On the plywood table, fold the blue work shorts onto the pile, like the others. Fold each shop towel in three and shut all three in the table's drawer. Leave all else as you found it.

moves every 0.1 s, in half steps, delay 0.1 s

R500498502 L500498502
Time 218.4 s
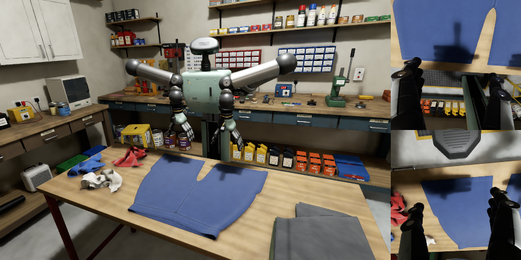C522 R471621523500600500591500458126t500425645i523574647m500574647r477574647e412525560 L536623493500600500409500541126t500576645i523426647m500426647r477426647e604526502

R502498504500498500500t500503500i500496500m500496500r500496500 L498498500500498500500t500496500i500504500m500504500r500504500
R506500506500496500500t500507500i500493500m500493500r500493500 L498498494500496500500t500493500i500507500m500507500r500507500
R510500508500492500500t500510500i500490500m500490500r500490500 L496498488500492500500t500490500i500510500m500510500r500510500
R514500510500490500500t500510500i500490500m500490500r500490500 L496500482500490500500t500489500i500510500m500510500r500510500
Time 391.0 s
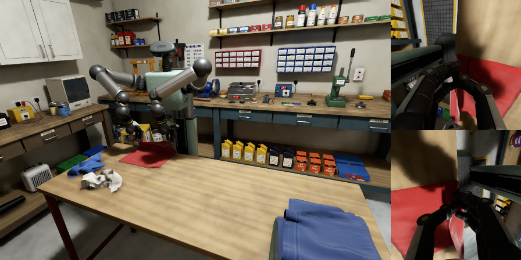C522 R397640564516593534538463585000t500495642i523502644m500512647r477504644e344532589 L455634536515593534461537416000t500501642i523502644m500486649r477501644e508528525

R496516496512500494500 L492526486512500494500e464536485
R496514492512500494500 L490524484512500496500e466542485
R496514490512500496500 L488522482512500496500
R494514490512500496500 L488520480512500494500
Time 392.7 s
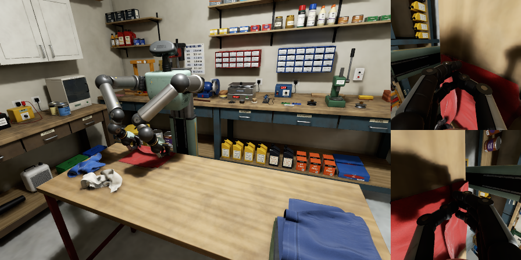C522 R394649558525579556533439572000t500495642i523502644m500512647r477504644e356545578 L449648524525579556467561428000t500501642i523502644m500486649r477501644e479544522

R498508500504500498500 L498512500
R498512496504500498500 L498518496504500498500
R498514496504500498500 L496520496504500498500
R496510498t500505498i500502501m500493497r500501500 L496514498504498498500t500495497i500498500m500513495r500498500
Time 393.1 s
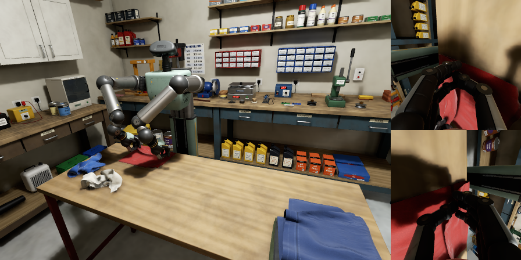C522 R394651557526577558532437570000t500495642i523502644m500512647r477504644e358547577 L449650523526578557467563430000t500501642i523502644m500486649r477501644e476547522

R498502500t500493501i500512502m500503499r500511502 L498504500t500509501i500486502m500502497r500486502
R500496500500500500500t500479503i500519503m500514500r500519503 L502498500t500524503i500476503m500489498r500479503
R500494500t500474503i500524502m500517500r500519502 L500494500t500527503i500473503m500485498r500477503
R498496500r500517501 L500494500t500523502m500484500r500481501
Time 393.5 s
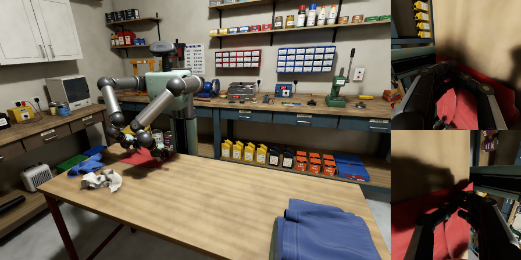C522 R393652556527576559532436570008t500489643i523512645m500515646r477513646e359548576 L448652522526576559468565430005t500508643i523491645m500486647r477491645e474549522

R498496500r500510500 L498494500i500489500m500491500r500487500
R498496500 L498496500
R498496500t500494501 L498496500
R498498500 L500496500t500503500
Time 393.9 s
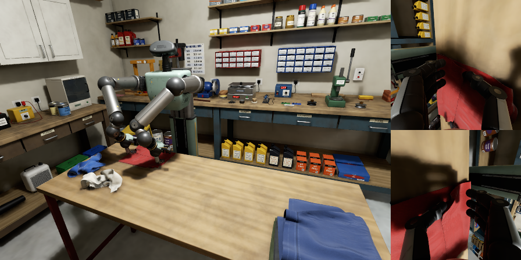C522 R393651555527576559532436570039t500472644i523529646m500529647r477529647e360548576 L448651521526576559469565430041t500529645i523472647m500471647r477472647e473548523

Rt500495501
Rt500495501 Lt500501500
Rt500494501
hold
R500496500t500494501 L500496500498500500500
R498492494498500502500t500493501 L496490496496500502500
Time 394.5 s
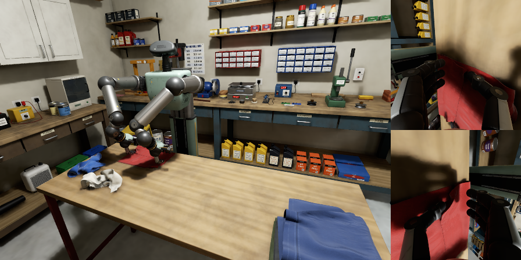C522 R393651555527577559532436570041t500471645i523529646m500529647r477529647e360548576 L448651521526576559468564430043t500531645i523471647m500470647r477470647e472548523

R494484486494500502500 L490482490494500502500
R490472478490500504500 L486472482490500504500
R486466474486500506500t500501500 L480466478486502506500
R486468472486500506500t500504500 L480466478486500506500
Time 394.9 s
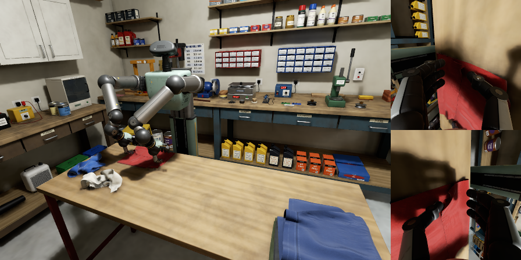C522 R391648551525579556533439572047t500465646i523529646m500529647r477529647e360545576 L446648518525580555467561428043t500531645i523471647m500470647r477470647e473545523

R486476470486504508500 L480476482484500506500
R488488472486514512500t500503499 L482488488484500506500
R488496478486522514500 L484494494482500506500
R488498482486524514500 L482496498482500508500
